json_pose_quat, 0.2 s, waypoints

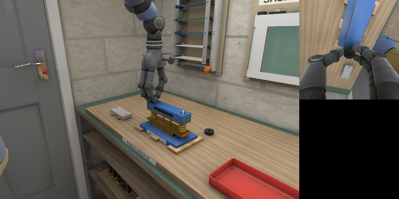R 698 144 925, -1 0 -100, -83 -55 1, 24, tips 0 -26 176, 15 19 178, -15 23 178. Camera 450 -556 1170, 29 90 -34, 95 -32 -2
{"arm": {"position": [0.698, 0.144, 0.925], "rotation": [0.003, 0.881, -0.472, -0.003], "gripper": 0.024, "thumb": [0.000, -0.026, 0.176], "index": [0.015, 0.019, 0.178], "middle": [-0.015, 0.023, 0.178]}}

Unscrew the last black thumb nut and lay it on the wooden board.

{"arm": {"position": [0.696, 0.146, 0.925], "rotation": [-0.001, 0.967, -0.255, -0.003], "gripper": 0.011, "thumb": [0.000, -0.015, 0.173], "index": [0.015, 0.011, 0.175], "middle": [-0.015, 0.013, 0.175]}}
